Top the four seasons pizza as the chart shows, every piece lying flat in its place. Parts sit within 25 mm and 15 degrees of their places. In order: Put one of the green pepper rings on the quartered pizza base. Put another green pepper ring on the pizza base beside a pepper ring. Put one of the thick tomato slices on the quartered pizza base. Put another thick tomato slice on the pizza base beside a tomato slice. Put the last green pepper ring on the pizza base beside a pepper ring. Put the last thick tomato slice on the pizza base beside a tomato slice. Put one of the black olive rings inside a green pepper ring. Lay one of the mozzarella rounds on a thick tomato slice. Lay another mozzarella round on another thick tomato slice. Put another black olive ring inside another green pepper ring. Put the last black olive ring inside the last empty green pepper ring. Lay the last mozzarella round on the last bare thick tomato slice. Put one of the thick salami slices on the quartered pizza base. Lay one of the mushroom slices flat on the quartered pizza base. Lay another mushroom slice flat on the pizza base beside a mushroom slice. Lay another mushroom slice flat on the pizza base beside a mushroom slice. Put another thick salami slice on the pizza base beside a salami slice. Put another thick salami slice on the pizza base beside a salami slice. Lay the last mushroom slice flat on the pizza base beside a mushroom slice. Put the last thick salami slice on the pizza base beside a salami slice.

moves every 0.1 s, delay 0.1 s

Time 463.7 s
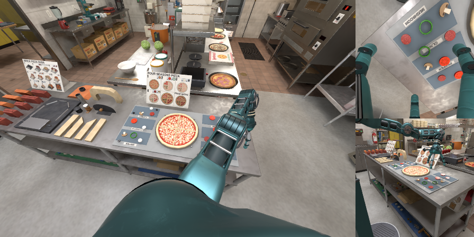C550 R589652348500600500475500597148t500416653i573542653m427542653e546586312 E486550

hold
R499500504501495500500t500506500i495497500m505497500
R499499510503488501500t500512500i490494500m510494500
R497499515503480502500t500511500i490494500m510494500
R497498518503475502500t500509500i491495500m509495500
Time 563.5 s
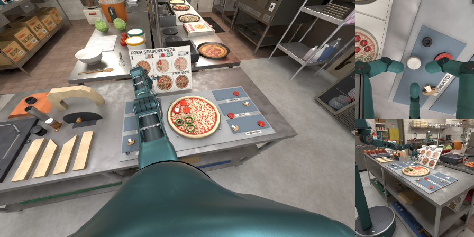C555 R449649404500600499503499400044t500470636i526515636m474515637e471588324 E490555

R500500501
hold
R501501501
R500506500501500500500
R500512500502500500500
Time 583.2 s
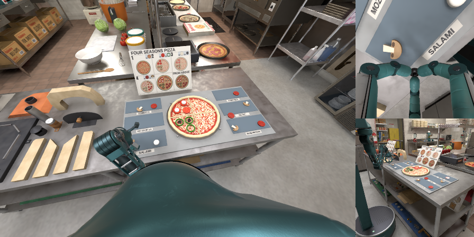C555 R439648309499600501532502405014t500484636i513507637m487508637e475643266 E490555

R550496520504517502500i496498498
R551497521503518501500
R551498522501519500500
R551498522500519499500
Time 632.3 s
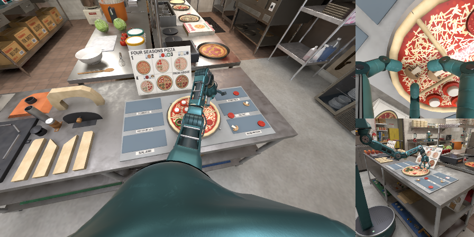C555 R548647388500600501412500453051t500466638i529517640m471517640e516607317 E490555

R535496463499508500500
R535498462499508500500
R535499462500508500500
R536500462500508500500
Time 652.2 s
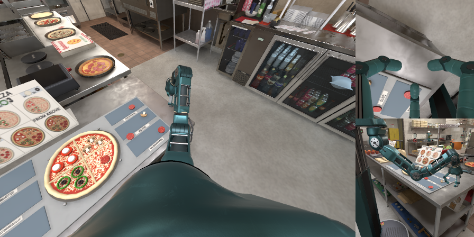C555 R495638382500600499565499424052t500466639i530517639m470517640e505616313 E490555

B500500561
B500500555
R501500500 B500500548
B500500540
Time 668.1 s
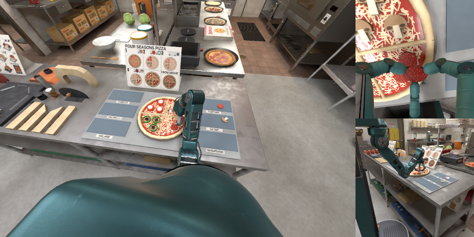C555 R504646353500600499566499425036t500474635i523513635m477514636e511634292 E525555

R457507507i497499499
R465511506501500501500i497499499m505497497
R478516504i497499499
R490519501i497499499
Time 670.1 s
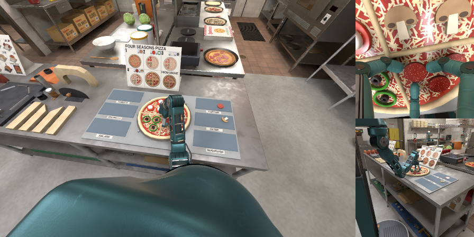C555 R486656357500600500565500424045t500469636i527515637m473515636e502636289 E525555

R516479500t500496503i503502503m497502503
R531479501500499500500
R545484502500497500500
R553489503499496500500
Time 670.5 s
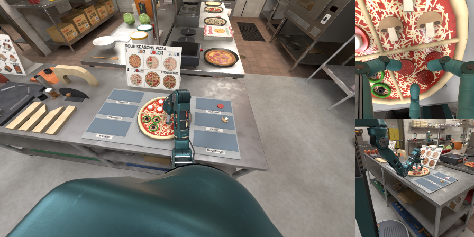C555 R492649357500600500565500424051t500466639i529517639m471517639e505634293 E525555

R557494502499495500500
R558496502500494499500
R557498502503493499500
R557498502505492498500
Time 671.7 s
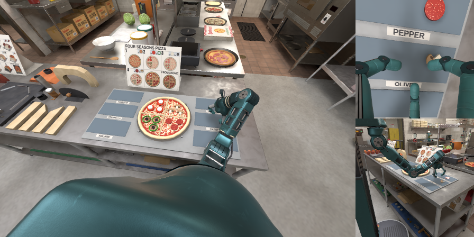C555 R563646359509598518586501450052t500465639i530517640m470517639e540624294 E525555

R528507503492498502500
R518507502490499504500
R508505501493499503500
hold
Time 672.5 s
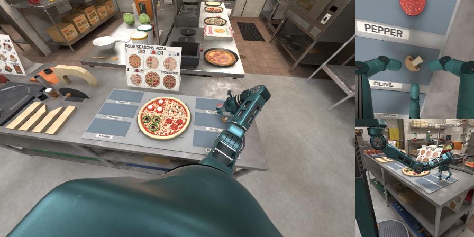C555 R577649360504600506588499453052t500465639i530517640m470517639e550612300 E525555

R499505500499500501500
R499510500498500502500
R499517501497500502500
R499521502497500502500
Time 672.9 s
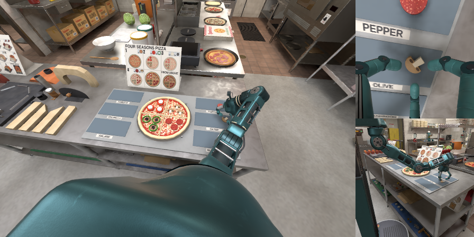C555 R576652360503600504588500453052t500465639i530517640m470517639e550612300 E525555

R499518502497500502500
R499512501498500502500
hold
hold
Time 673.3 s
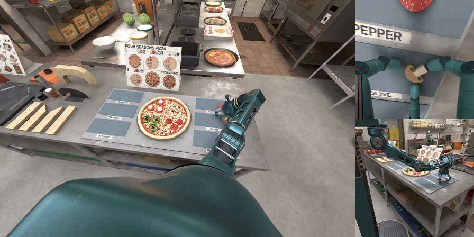C555 R576659361500600501588500453052t500465639i529517639m470517639e550610301 E525555

R500502500
R500502500t500506497i496498497m504498497
hold
Ri496498498m504498498
Ri496498499m504498499
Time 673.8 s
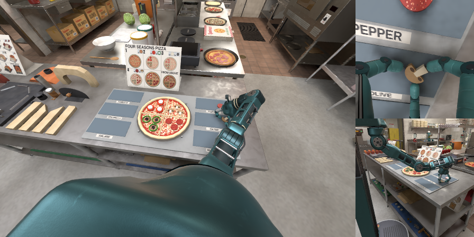C555 R576659360500600501588501453045t500470637i527516637m473516637e550610301 E525555

Ri495497500m504498500
Ri499500500m500500501
Rt500504500m499500500
Rt500505500
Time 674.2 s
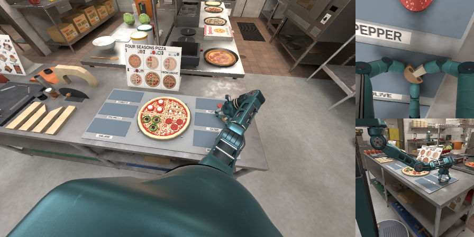C555 R576659361500600501588501453041t500471636i524514637m475514637e550610301 E525555

hold
Rt500500499i496498498m504498498
Rt500501498i493496496m507496497
Ri493496497
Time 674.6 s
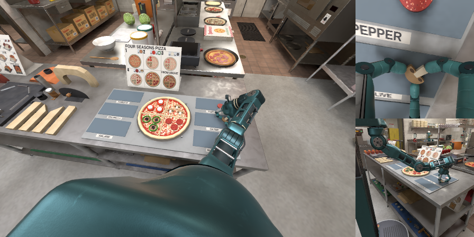C555 R576659360500600501588501453040t500475637i525515637m475515637e550610301 E525555

R500498500i495497498m505498498
R500494500
R500488500
R500483500
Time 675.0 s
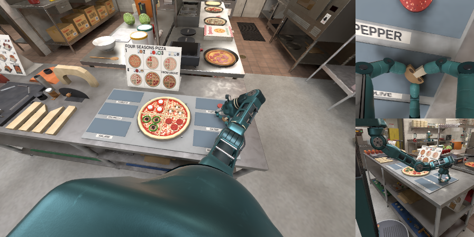C555 R576659360500600501588501453037t500474636i524514636m476514636e550610301 E525555

R500482500
R500486500i495498498m504498498
R500492500m504498498
R500496500m504498498
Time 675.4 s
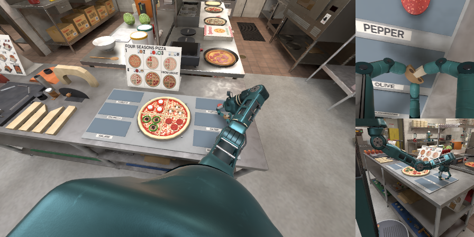C555 R576652360500600501588501453037t500474636i523513636m477514636e551608302 E525555

Rt500502499
hold
hold
R497498500509497494500
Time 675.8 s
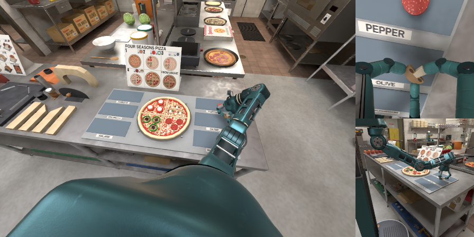C555 R576651360500600501588501453036t500474635i523513636m477513636e551608302 E525555

R494496500518494488500
R488494500522490485500
R483491502522485483500
R479492505520481482500m504498499
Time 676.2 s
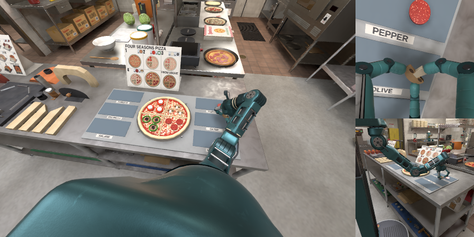C555 R573648362515595526593496463036t500474635i523513636m477513636e545620295 E525555

R478494506517479482500
R477495507515478481500
R477496507513478480500
R476497508511477478500
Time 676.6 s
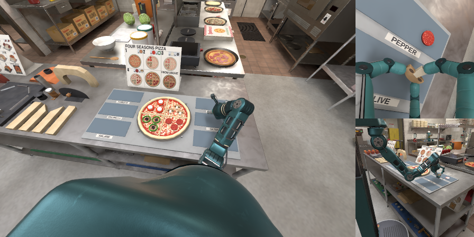C555 R564645365527579555596475489036t500474635i523513636m477513636e535631287 E525555

R476498508509477477500
R476499508507478477500
R476499508505478477500
R476499508503478476500
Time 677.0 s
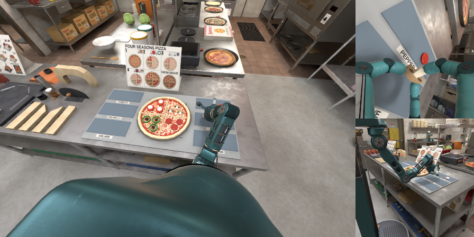C555 R554644369529562573582445514036t500474635i523513636m477513636e527637283 E525555

R476499508502478475500
R476499509500479474500
R475499509498479474500
R475499509497479474500
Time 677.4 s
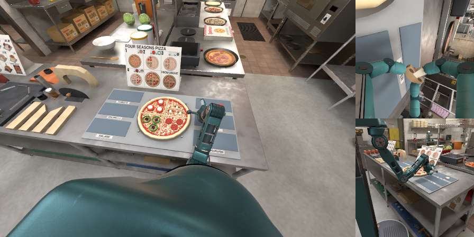C555 R544643373525550583549420534036t500474635i523513636m477513636e520639281 E525555

R476499509496480474500
R476499509495480474500
R476499509493480474500
R476500509492480475500
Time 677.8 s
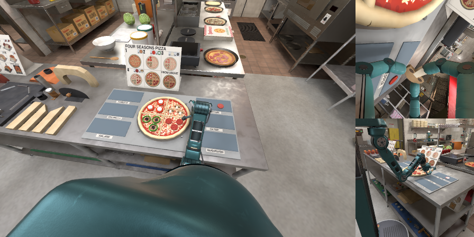C555 R533643376518548586504412548036t500474635i523513636m477513636e514639283 E525555

R476500510491480475500
R476500510490480476500
R476499509488479477500
R476500509487479478500
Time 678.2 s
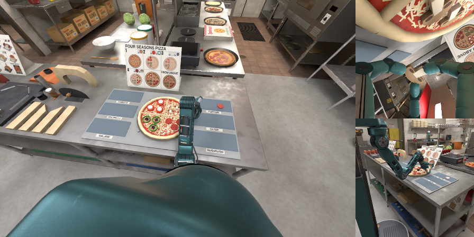C555 R523643380511554583459426554036t500474635i523513636m477513636e508637287 E525555

R477500510487478478500
R476500510488477479500
R476500510488476480500
R476501509486477481500i497497498
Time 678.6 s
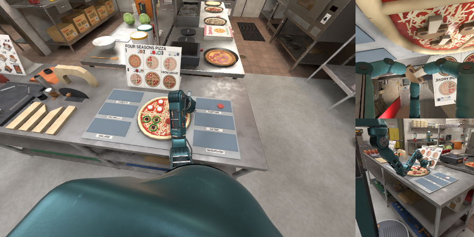C555 R514643384505565576427450547036t500474635i523513636m477513636e502634294 E525555

R478501509483478483500i497497498
R478501510481478486500i497497498
R479501510479477488500i497497498
R478503510479477489500i497497499
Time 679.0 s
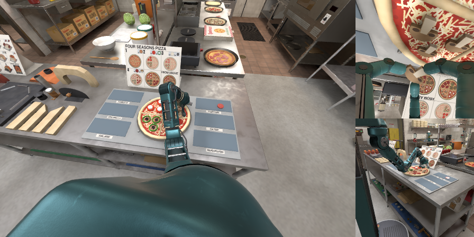C555 R504644388499583556404483524036t500474635i523513636m477513636e497627302 E525555

R477504510479476490500i497497499
R476507510479476491500i497497499
R476510511479475492500i497497498
R481515509481479494500i497497498
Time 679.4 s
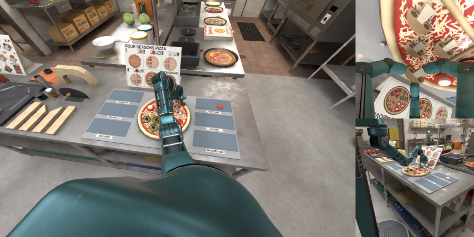C555 R494647391498596526400500492036t500474635i523513636m477513636e491615312 E525555

R489521506483485496500i497497498
R496521504486492498500i497497498
R499516501490497499500i497497498
R500509499495499500500t500501499i499498499m502499499
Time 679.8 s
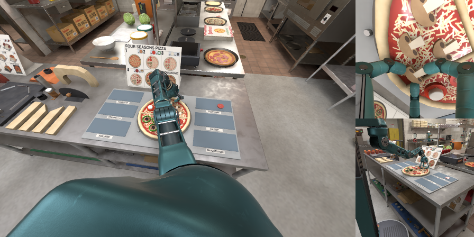C555 R490654393500600504404501473036t500474635i523513636m477513636e488598321 E525555

R500504499t500499500i500500501m500500501
Ri501500500m499501500
Rt500498500i501501500m498501500
Rt500498500i502501499m498501499
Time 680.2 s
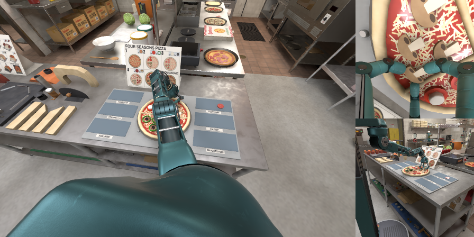C555 R489656393500600500404500472038t500473636i524514637m476514637e487592324 E525555

Rt500497500i502501500m498501500
Ri502501500m498501500
Rm498501500
Rm498501500
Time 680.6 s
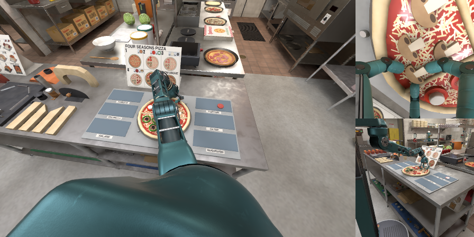C555 R489656393500600500404500472043t500470636i526515636m475515636e487592324 E525555

Rm498501500
hold
Rm498501501
hold
Rm498501501
hold
R500496500
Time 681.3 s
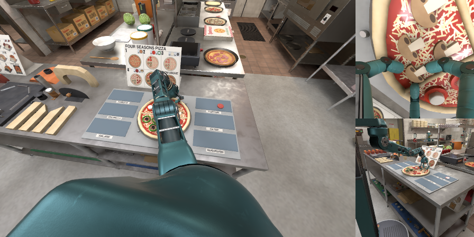C555 R489656393500600500404500472044t500470636i526515636m473515636e487592324 E525555

R500489500
R508482500500499500500t500496503i503502503m497502503
R521478499499498500500m498501503
R537481498499496500500t500497503
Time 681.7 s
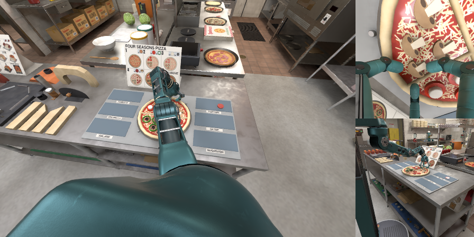C555 R492651393500600500404500471049t500468637i528516638m471517638e488594323 E525555

R548486498500494500500
R554493497500492500500
R556495497500491500500
R556497497500490500500
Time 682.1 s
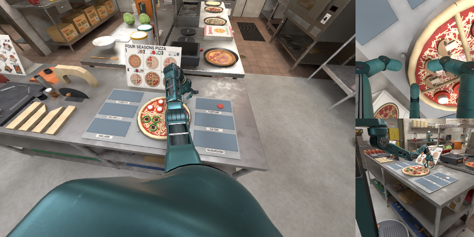C555 R511646392500600500408500462052t500466639i529517639m470517639e498602321 E525555

R554498498500488499500
R554499498500488499500
R555499498500488500500
R555501497500488500500
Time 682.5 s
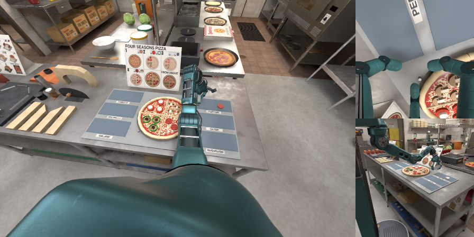C555 R532645391500600499414500449052t500466639i529517639m470517639e511606319 E525555

R555501497500489500500
R554502498500490500500
R554503498501491500500
R549505498501493500500
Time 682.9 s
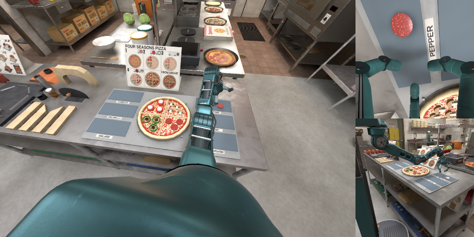C555 R558646390500600499425499434052t500466639i529517639m470517639e525604318 E525555

R541507498501495500500
R530507499501496499500
R519508499
R509505500
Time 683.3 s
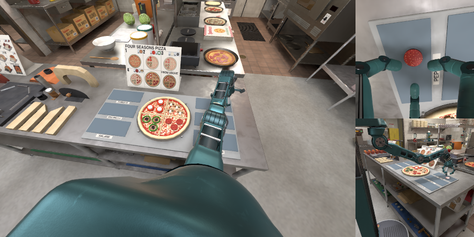C555 R573649389500600499430500429052t500466639i529517639m470517639e535600317 E525555

R503502500500500500500
hold
hold
R500507500
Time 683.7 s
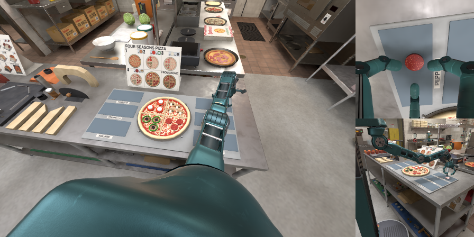C555 R575650389500600500430500429052t500466639i529517639m470517639e536599317 E525555

R500514500
R499520500
R499521501501500500500
R499518501
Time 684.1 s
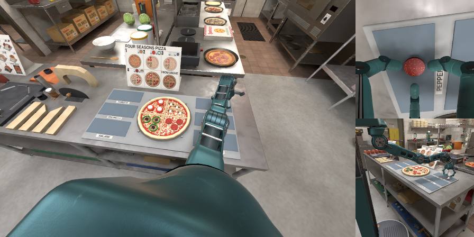C555 R575656389500600500430500429052t500466639i529517639m470517639e536599316 E525555

R500512500
hold
Rt500499500i501501501
R500505500
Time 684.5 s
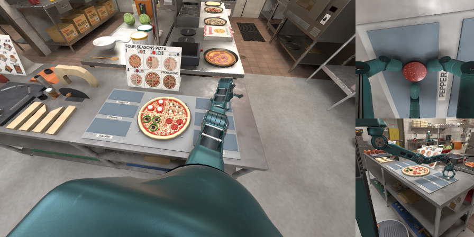C555 R575659390500600501430501429051t500466639i529517639m471517639e536600317 E525555

Rt500504497i498499498m502499498
Rt500505498i496498498m504498498
Rm504498498
Ri496498500m504498500
Ri496498500m504498500
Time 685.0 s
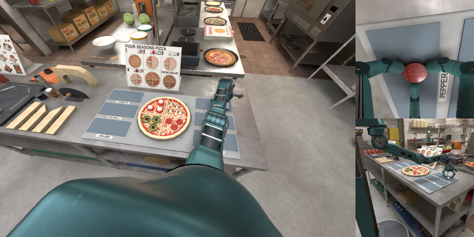C555 R575660390500600500430501429043t500471636i526515636m474515636e536600316 E525555

Ri499499500m504498500
Rt500496501i501500500m504498500
Rt500503499i498499499m501499499
Rt500505498i495497498m503498498
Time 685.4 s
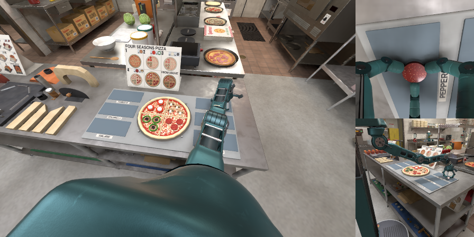C555 R575660390500600501430501429041t500470637i525514636m477513636e536600316 E525555

Rt500506498i494496497m504498497
R500501499
R500497499i495497498
R500492500m504498498
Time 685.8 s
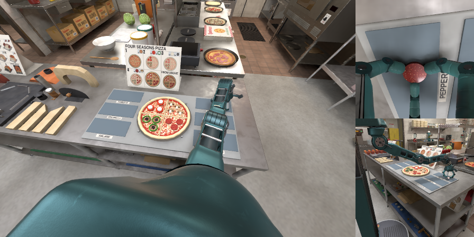C555 R575660390500600500430501429038t500472636i524514636m478513635e536600316 E525555

R500485500
R500481500
R500483500
R500487500
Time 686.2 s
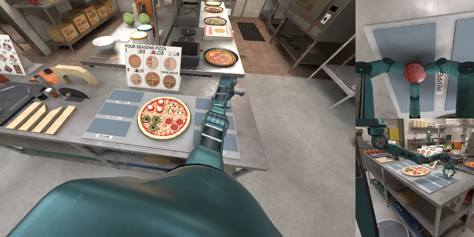C555 R575654389500600500430501429037t500473636i523513636m478513635e536600316 E525555

R500493500
hold
hold
R494497497500499500500
